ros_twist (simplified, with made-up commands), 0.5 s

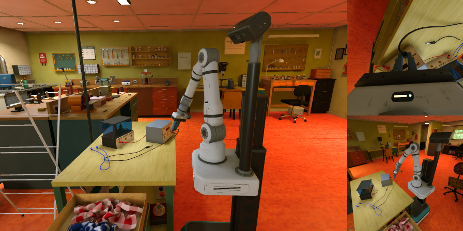R 293 -293 125, 40 -6 -92, 71 66 26, 12. Base. Camera 224 998 569, 5 -96 -26, -100 -5 -1

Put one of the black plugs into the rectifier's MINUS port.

twist: {linear: {x: -0.013, y: -0.012, z: -0.056}, angular: {x: -0.20, y: -0.46, z: 0.44}}
gripper: {position: 0.000}
cmd_vel: {linear: {x: 0.000, y: 0.000}, angular: {z: 0.000}}
